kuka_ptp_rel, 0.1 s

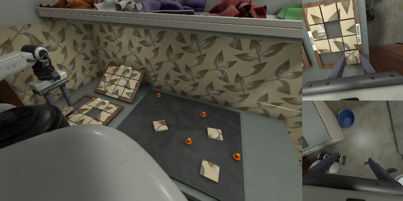R joints 136 61 -118 102 -67 98 -142, 419 -336 220, 0 0 -100, 0 -100 0, 128. L joints 92 133 -92 88 -92 90 -105, 47 709 48, 0 0 -100, -86 -51 0, 55. Torso joints 314. Base. Head 56 38. Camera 118 72 476, 44 65 -62, 83 -56 0

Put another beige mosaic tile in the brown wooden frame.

L: GRIP(47.4)
